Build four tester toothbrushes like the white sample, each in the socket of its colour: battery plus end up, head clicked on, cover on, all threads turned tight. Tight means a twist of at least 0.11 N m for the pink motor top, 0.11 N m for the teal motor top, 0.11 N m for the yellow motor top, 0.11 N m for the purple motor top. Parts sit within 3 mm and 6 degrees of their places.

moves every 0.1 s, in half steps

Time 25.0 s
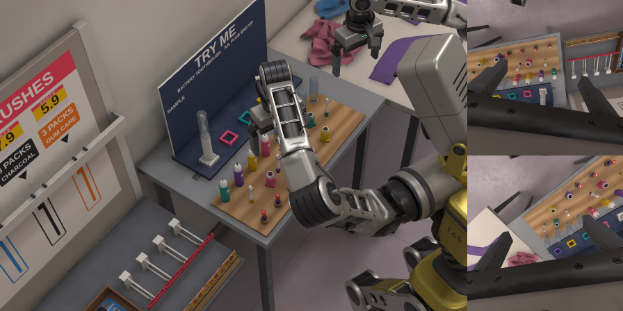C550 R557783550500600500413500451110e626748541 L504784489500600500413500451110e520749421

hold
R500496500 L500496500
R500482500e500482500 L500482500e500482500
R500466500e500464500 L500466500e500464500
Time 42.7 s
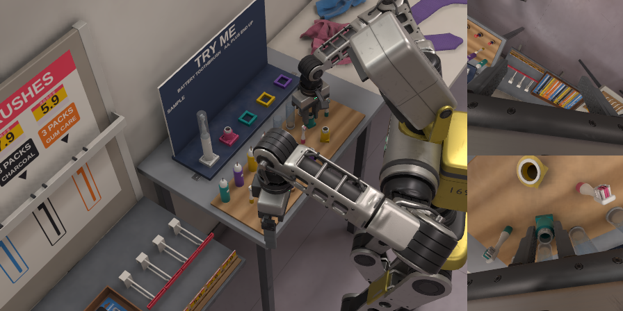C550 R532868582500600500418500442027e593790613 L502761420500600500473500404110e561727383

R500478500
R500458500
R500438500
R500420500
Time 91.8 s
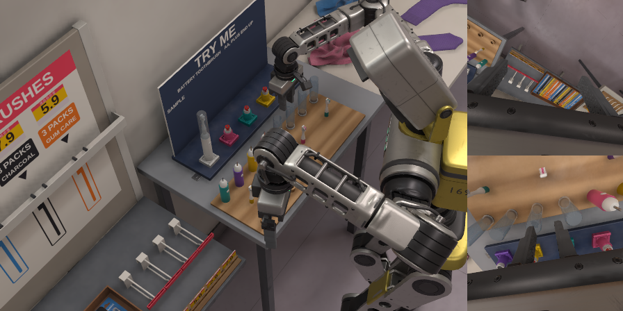C550 R514845575500600501440500420029e577786610 L502761420500600500473500404110e561727383

R526498398
R526506398
R524514399
R523522403
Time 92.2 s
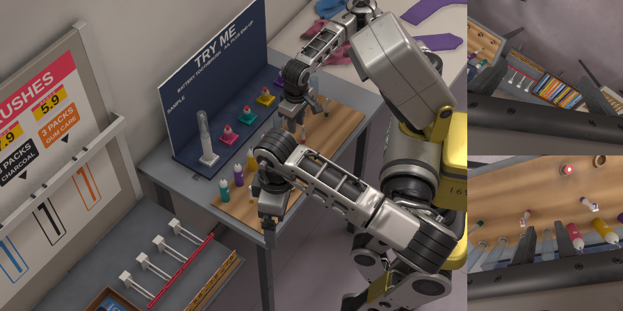C550 R520847552500600501440500420029e567788606 L502761420500600500473500404110e561727383

R522530408
R516538424e450520469
R511540445
R506534468
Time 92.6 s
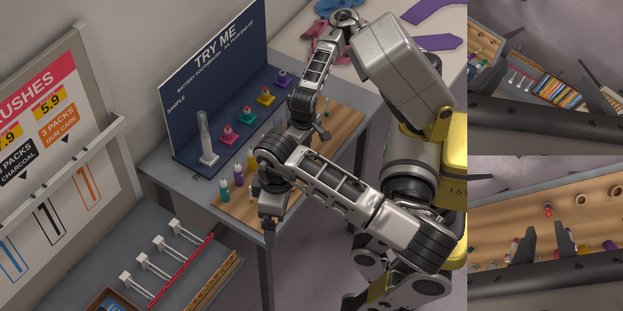C550 R523854536500600500440500420029e556793600 L502761419500600500473500404110e561727383

R503526487
hold
R500504500
hold
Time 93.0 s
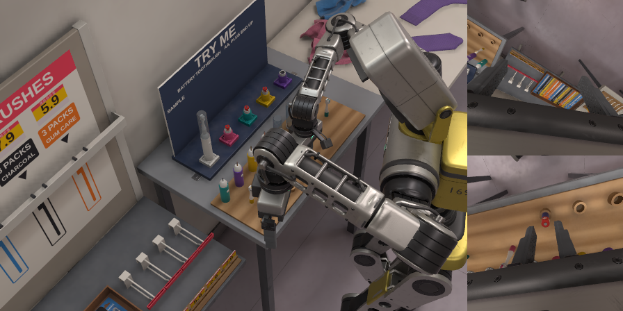C550 R524858534500600500440500420029e555795598 L502761420500600500473500404110e561727383

hold
R500506500
R500512500
R500524500
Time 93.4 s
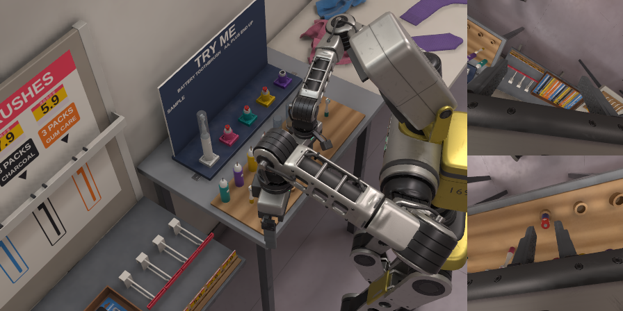C550 R524860534500600500440500420029e555795598 L502761420500600500473500404110e561727383

R500530500
R498526499
R498516499
R500508500
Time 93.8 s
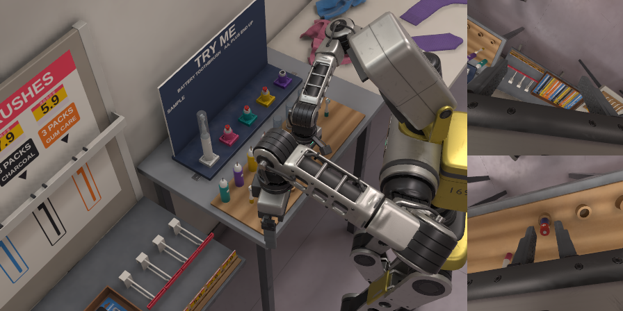C550 R524865534500600500440500420029e555798598 L502761420500600500473500404110e561727383

hold
hold
R500500500499500502481
hold
hold
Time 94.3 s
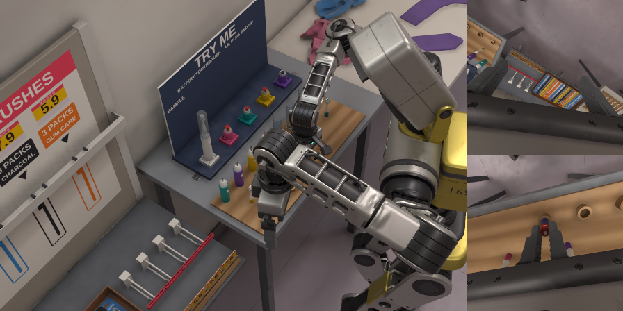C550 R524865534500600500440499420014e556798598 L502761420500600500473500404110e561727383

hold
hold
R500500500500500500497
R500500500500500500497
R500500500500500500506
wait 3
R500490500
R500476500
R502454501
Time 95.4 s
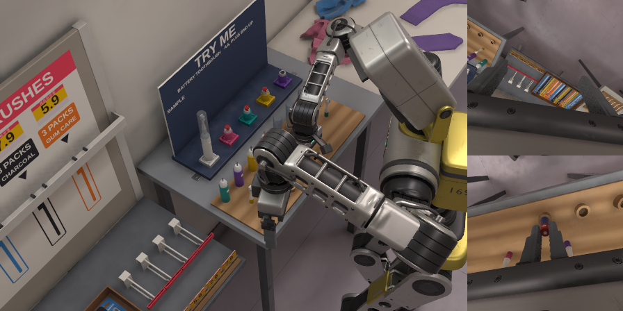C550 R524862534499600499440499420013e556797598 L502761420500600500473500404110e561727383

R499434507
R496422526e515452519
R493418550
R491432574
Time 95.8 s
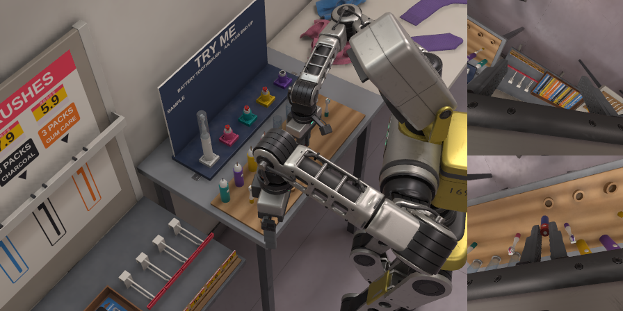C550 R523846540499600499440499420013e560788602 L502761419500600500473500404110e561727383

R490450590
R488466599
R487478603
R486486604
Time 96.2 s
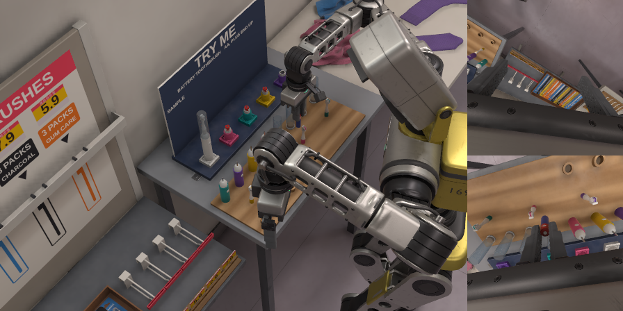C550 R521838561500600499440499420013e575785610 L502761420500600500473500404110e561727383

R486492607
R486498607
R487502606e533494508
R487506606e526494504
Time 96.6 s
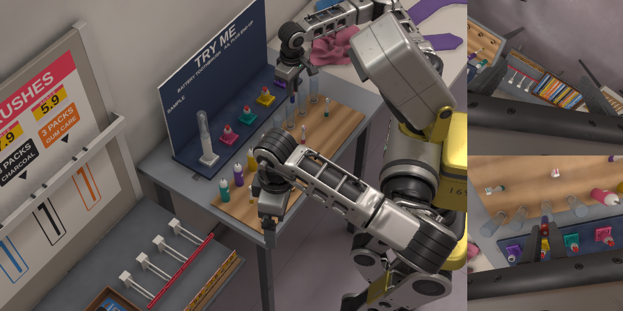C550 R518837585500600499440499420013e585784612 L502761420500600500473500404110e561727383

R487508606e520498504
R487514606
R486516604
R486520602
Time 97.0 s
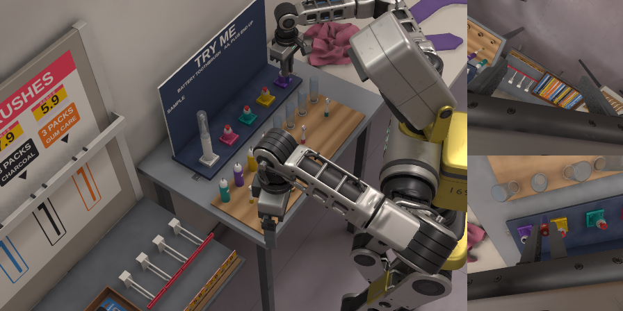C550 R515839608500600499439499420013e587784613 L502761420500600500473500404110e561727383

R487524597
R489528586
R490530569
R493526542
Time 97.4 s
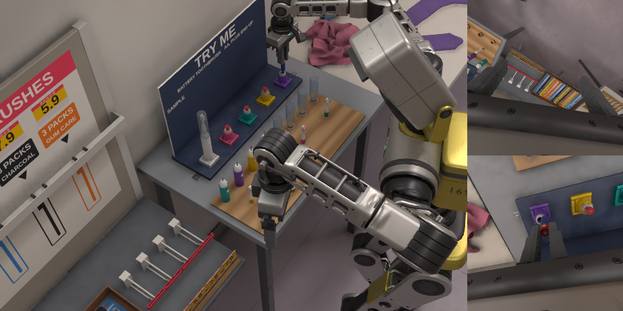C550 R513845628500600499440499420013e583786612 L502761420500600500473500404110e561727383

R496520520
R499512507
hold
hold
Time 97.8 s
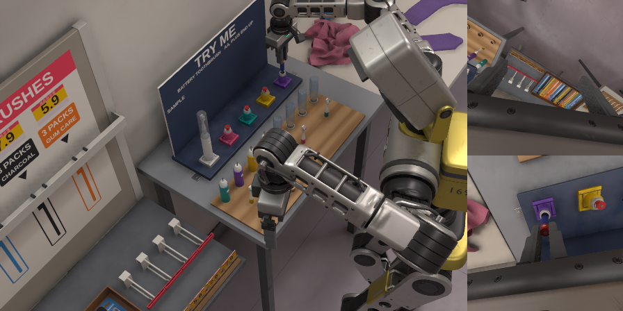C550 R512848630500600499440499420013e582787611 L502761420500600500473500404110e561727383

hold
R498506499
R501514498
R501518498
R500516500
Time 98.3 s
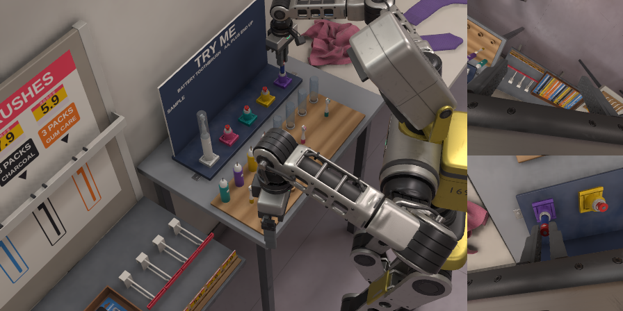C550 R513851630500600499440499420013e582788611 L502761420500600500473500404110e561727383

R500520500
R500522500
R500514500
hold
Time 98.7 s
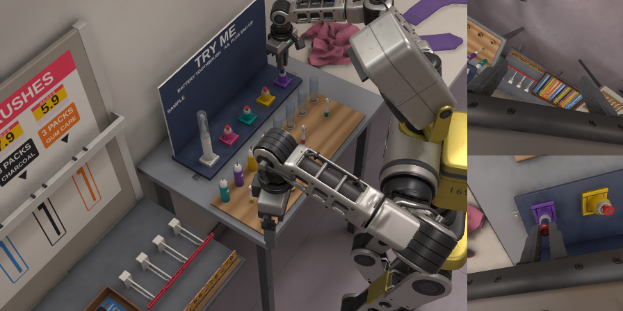C550 R513855630500600499440499420013e582789611 L502761420500600500473500404110e561727383

hold
hold
R500520500
R500538500e494504498
R498530499
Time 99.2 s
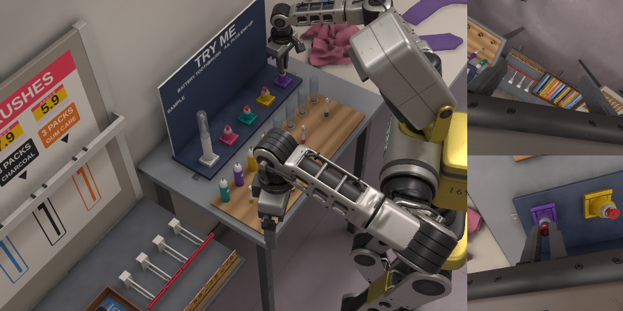C550 R513859630500600499440499420013e581790611 L502761420500600500473500404110e561727383

R497512500500500500516
hold
hold
hold
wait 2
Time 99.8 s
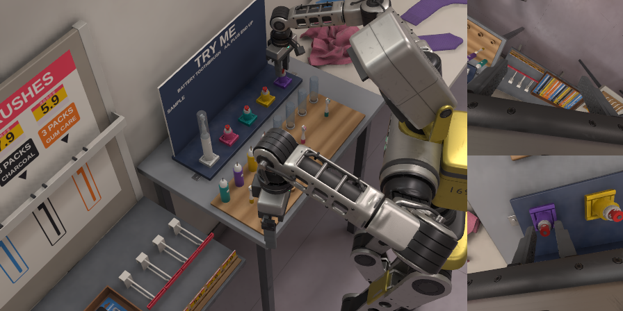C550 R512861630500600499440499420029e580790611 L502761420500600500473500404110e561727383

R507496495500500500514
R515490486
R518484470500504500500
R518478452500508500500
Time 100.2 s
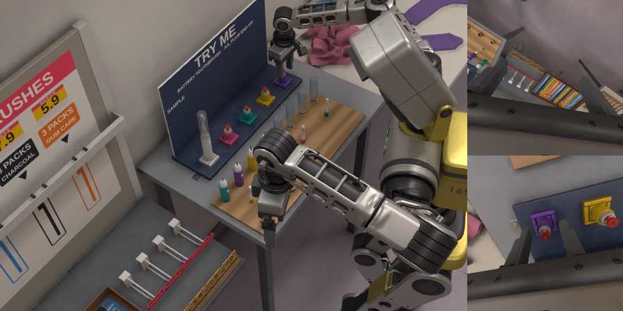C550 R515859626500600499439499421043e584789612 L502761420500600500473500404110e561727383

R512472431500510500500
R504468416500512500500
R491470410500514500500
R482472408498516499500
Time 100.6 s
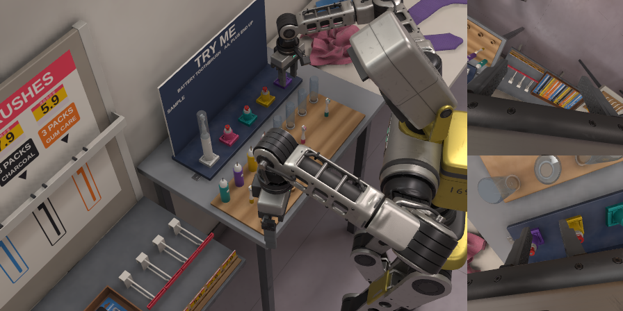C550 R516852609499600500432500427043e588788612 L502761420500600500473500404110e561727383

R477472408498516499500
R473474410500518500500e457494492
R468476409500518500500e451492489
R466478409498518499500e442494484
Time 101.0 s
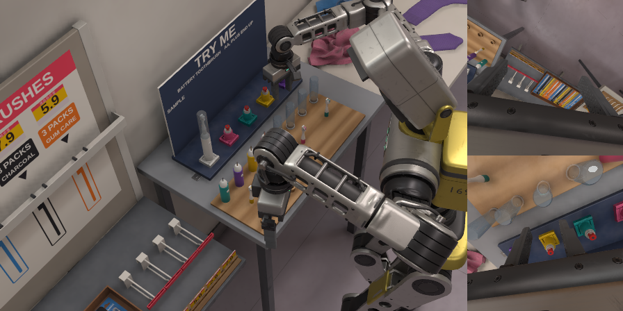C550 R510846589499600500423500437043e579787611 L502761420500600500473500404110e561727383

R466480409498518499500
R464484410500518500500
R463488412500516500500
R463492415500514500500
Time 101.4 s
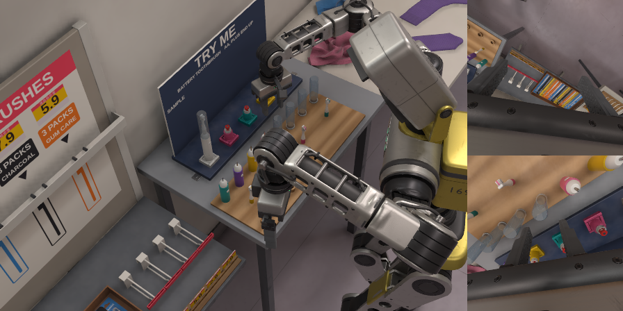C550 R502843569500600500415500447043e564787605 L502761420500600500473500404110e561727383

R469500426499510502500
R476508442499508502500e460502473
R485514466e472498481
R493516483e485502490
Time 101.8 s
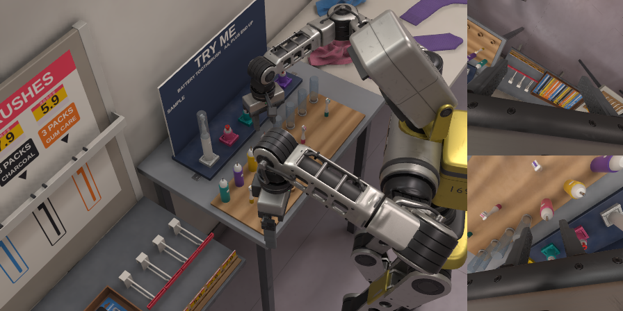C550 R496844556500600500412500453043e554787599 L502761419500600500473500404110e561727383

R497510495
hold
hold
hold
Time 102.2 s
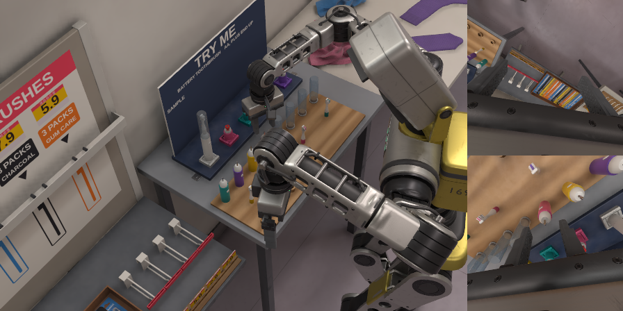C550 R496845555500600500412500453043e554787598 L502761420500600500473500404110e561727383

R500508500
R500518500
R500534500
R500548500
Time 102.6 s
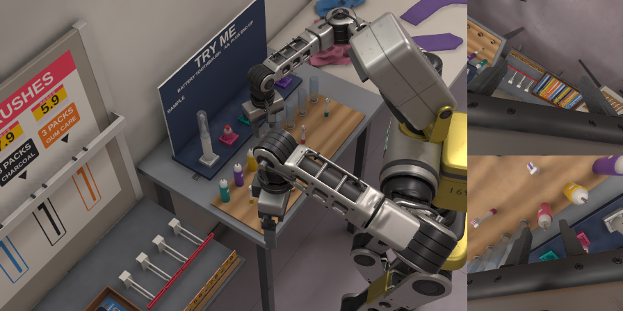C550 R496851555500600500412500453043e554789598 L502761420500600500473500404110e561727383

R500554500
R500550500
R500536500
R500522500
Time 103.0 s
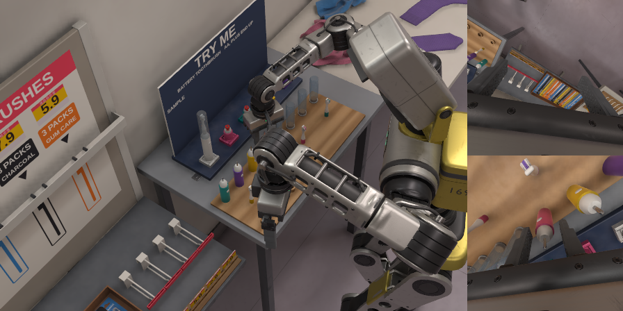C550 R496860555500600500412500453043e553794597 L502761420500600500473500404110e561727383

R500512500
hold
hold
R500498500500502500480
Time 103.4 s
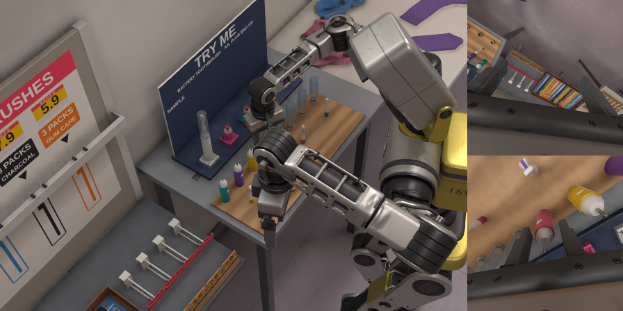C550 R496861555500600500412500453043e553795597 L502761420500600500473500404110e561727383

hold
hold
hold
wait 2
R500490500
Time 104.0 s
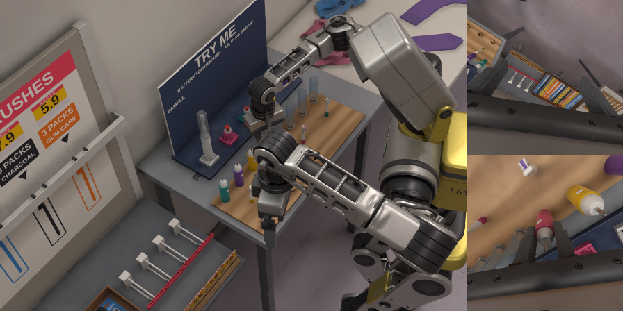C550 R496861555500600500412500453027e553795597 L502761420500600500473500404110e561727383

R500476500500498500500
R497456503500492500500
R492442506500482500500
R479446511500450500500e488468495
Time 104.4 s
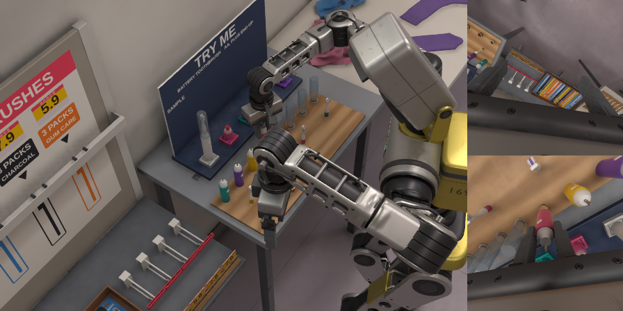C550 R494851556499600500418499443027e553791598 L502761420500600500473500404110e561727383

R467462516500418500500
R466472518500402500500
R469478518500400500500
R470482516502400501500
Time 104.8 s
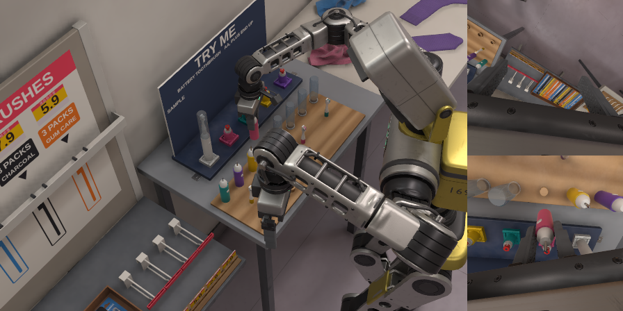C550 R487845560500600499477499403027e550788596 L502761420500600500473500404110e561727383

R471484515502398501500e488490489
R474486515500398500500e488488489
R475488513500400500500e488486489
R475488513502400501500
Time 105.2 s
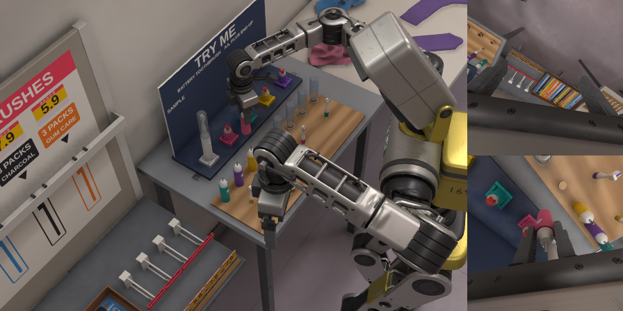C550 R481842563500600499551500414027e547785593 L502761420500600500473500404110e561727383

R474486515502398501500
R474490515500398500500
R474492515500400500500
R473492516502400501500
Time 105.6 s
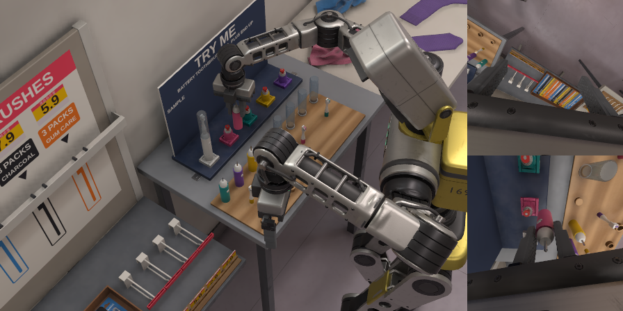C550 R475839566500600500597500474027e544785590 L502761420500600500473500404110e561727383

R470494516502398501500e480492480
R466500518500400500500e477490475
R466506518500406500500
R475512513500436503500
